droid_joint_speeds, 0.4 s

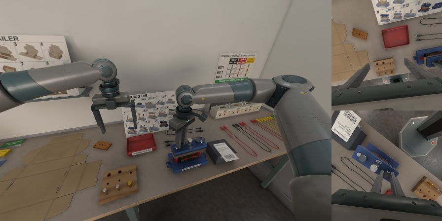R joints 108 42 -102 120 -78 84 -134, 513 -189 951, 0 0 -100, -50 86 0, 24. L joints 107 26 -88 97 106 -97 73, 586 89 1047, 0 0 -100, 0 -100 0, 128. Torso joints 626. Base. Camera 145 -22 1375, 84 -20 -50, -24 -97 0

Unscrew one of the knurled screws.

[-0.03, 0.01, 0.04, 0.00, -0.01, 0.02, -0.34, 1.00, 0.00, 0.00, 0.00, 0.00, 0.00, 0.00, 0.00, 0.00, 0.000, 0.000, 0.000, 0.000]
